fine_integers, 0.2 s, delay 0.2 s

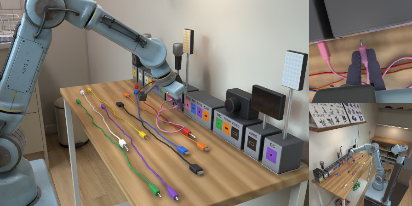R 597 -55 852, 46 -1 -89, -1 -100 0, 11. Base. Camera 90 -912 1211, 42 84 -34, 90 -44 -1
59691,-5472,85241,30466,-188,7414,1054,0,0,0

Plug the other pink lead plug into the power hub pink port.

60889,-5563,85134,30696,-171,6299,0,-1,-15,0
